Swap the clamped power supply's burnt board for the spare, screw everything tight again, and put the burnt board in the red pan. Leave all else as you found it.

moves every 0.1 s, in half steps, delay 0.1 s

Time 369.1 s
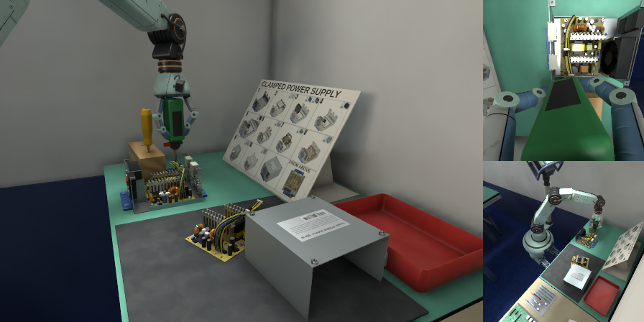C518 R455547453505599490400506507038t500474645i534511646m490516643e419460384

R500518500
hold
Ri455484476m519478482
R500518500
hold
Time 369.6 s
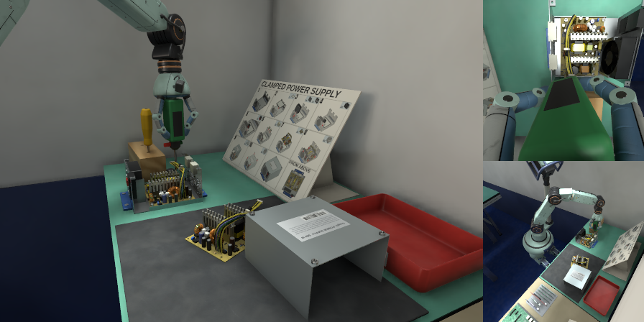C518 R455547453505599490400506507038t500474645i535511646m491516642e419460384

hold
hold
R498518500
hold
R500516500
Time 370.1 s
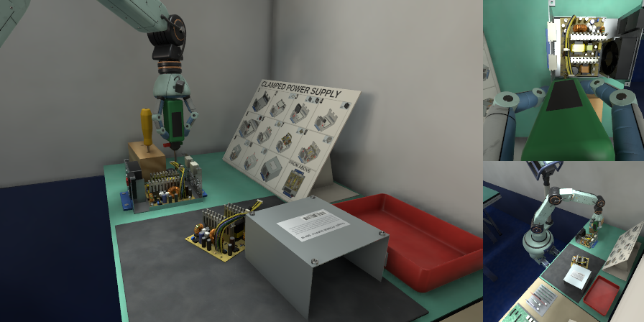C518 R455548453505599489400506507037t500474645i532514646m488514643e419460384

hold
hold
R500518502
hold
hold
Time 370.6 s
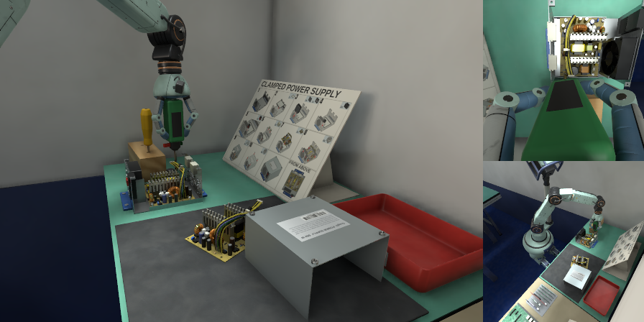C518 R455548453505599490400506507037t500474645i532514646m488514643e419460384

hold
hold
hold
hold
R500516500
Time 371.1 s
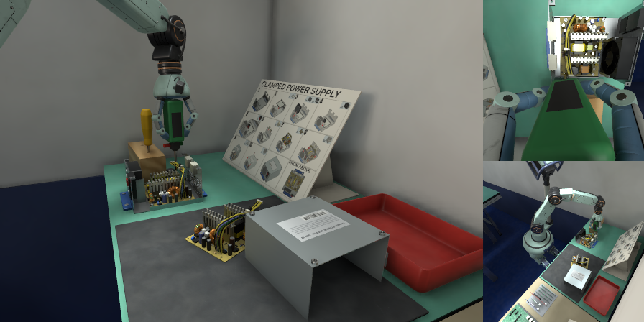C518 R455548453505599489400506507037t500474645i532514646m488514643e419460384

hold
R500516500
hold
R498516500
Ri454485477m517478484
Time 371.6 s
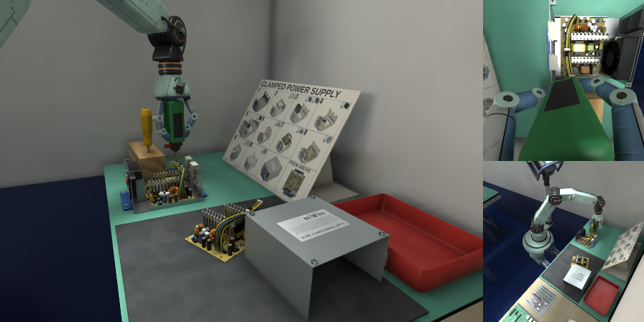C518 R456548453505599490400506506038t500474645i535511646m491516642e419460384

hold
Ri453487476m516477484
hold
Ri453488476m515476484
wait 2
R498508500500502502500i452488476m515475484
R498500500500498502500
R496498499500488502500
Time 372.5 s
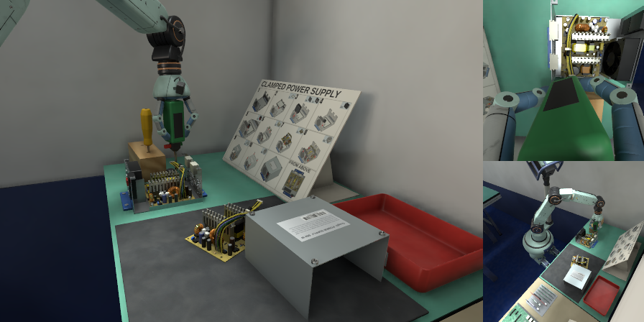C518 R455548453506599490400506504037t500474645i535511646m491516642e419460384

R496498499500478502500i452488475m515474483
R496496499500472502500
R496496501500472500500i455485476m519476482
R498490501502480500500
R500480502502490500500i461481477m525478480
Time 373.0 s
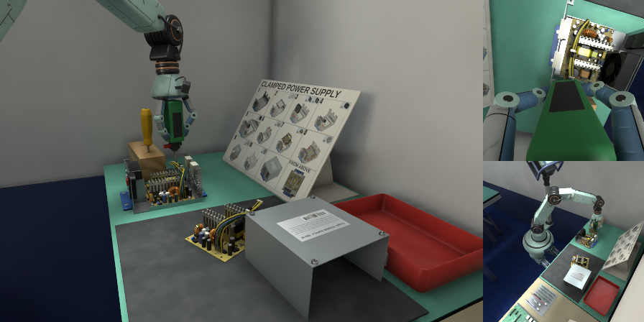C518 R455548453507599491402505481036t500474645i528517646m484512643e418459383

R502464500500502498500i463480477m527479478
R502442500500514498500i464476476m528482479
R502424500502524499500
R504430501500530500500i469474478m531485478
R507430497500530500500
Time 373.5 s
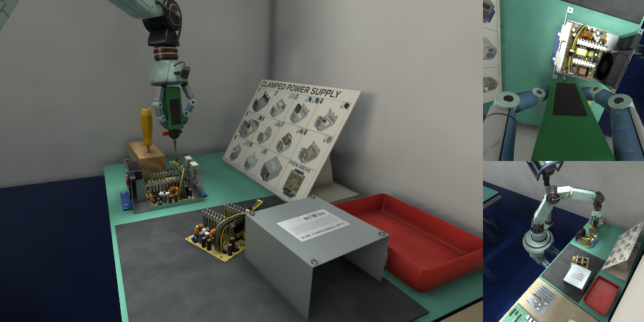C518 R455538453507599491401506486036t500474646i523519646m481510645e417457380

R509434488500526500500
R521452462500518500500
R534474436498510500500
R537488421
R538496417500502500500
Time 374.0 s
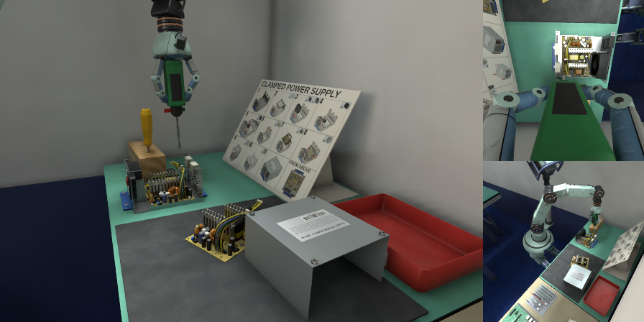C518 R460523445505599490400506506036t500474646i524519646m482511644e416454375

R537500421
R536504426
R525526446
R513550472
R504564491
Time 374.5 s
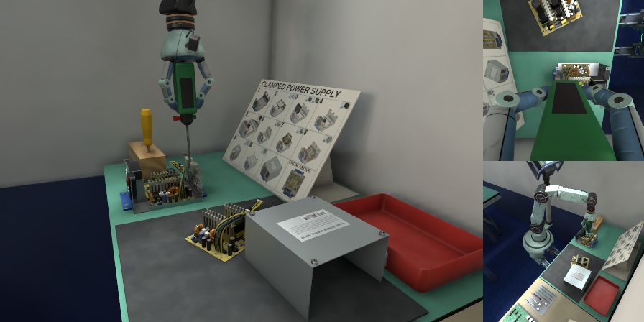C518 R469526425505599491400505507036t500474646i524518646m482511644e415449363

R500566498
R498558500
R500542500
R500524500
hold
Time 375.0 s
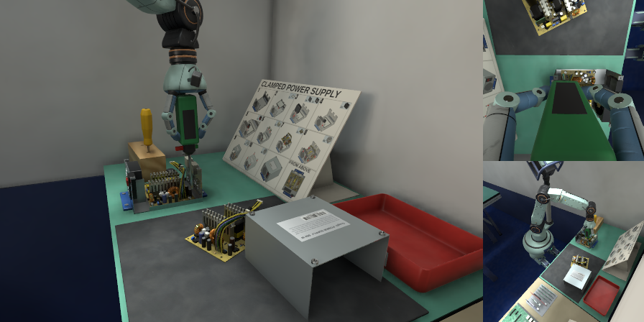C518 R470542424505599490400506507036t500474646i524518646m482511644e417451365

Ri468474477m530485479
hold
R499500498
R499504494503500505500
R498508491504500507500
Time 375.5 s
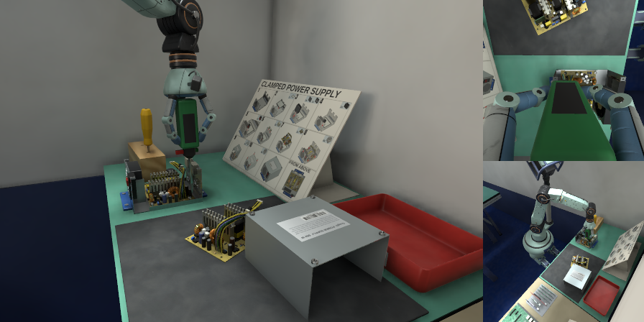C518 R470544423505599490400506507036t500474646i525518646m482511644e417451365

R499506494503500505500
R499502498501500502500
hold
hold
R500500500
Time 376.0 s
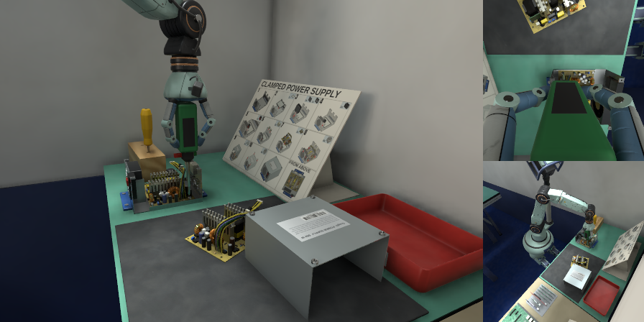C518 R469545422501600492400502507036t500474646i525518646m482511644e418451365

R500504500
R500508500
R500508500
R500510500
R498512500
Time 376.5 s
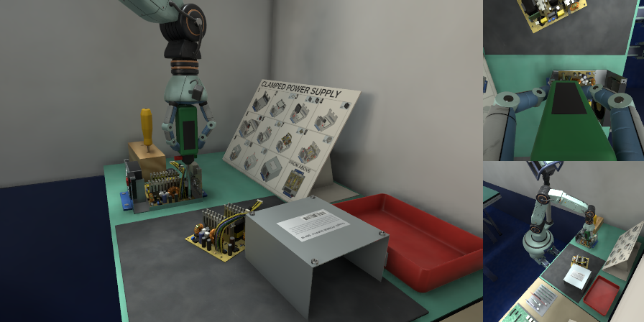C518 R469547422501600493400502507036t500474646i525518646m483511644e418451365

R498514500
R500516500i466475477m528485480
R500516500
Ri464477477m527482480
hold
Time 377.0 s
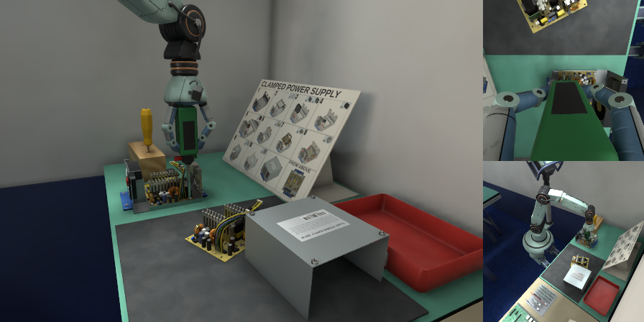C518 R469547422502600492400502507036t500474645i526518646m484512643e418451365

R500516500
hold
hold
hold
R498516500
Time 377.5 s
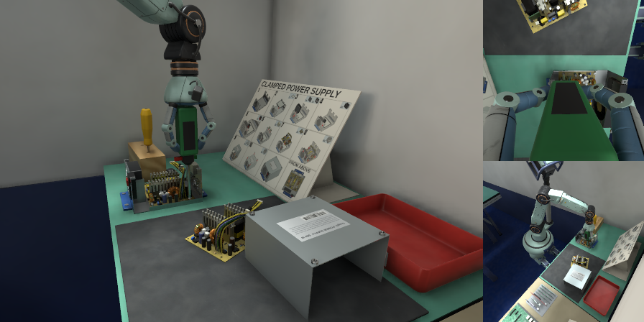C518 R469547422502600492400502507036t500474645i525518646m483511643e418451365

hold
hold
R500516500
hold
hold
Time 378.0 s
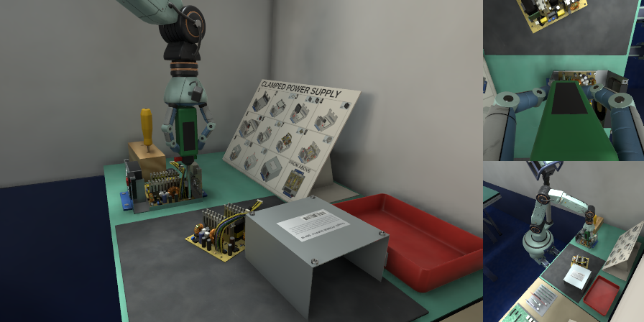C518 R469548422502600492400502507036t500474645i525518646m483511643e418451365

hold
hold
hold
hold
R500516500
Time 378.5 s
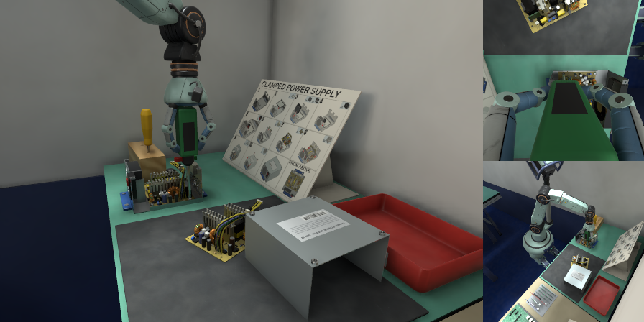C518 R469548422502600492400502507036t500474645i525518646m483511643e418451365

hold
hold
hold
R499514498t500528485i462479477m524480481
Ri459481477m521478482
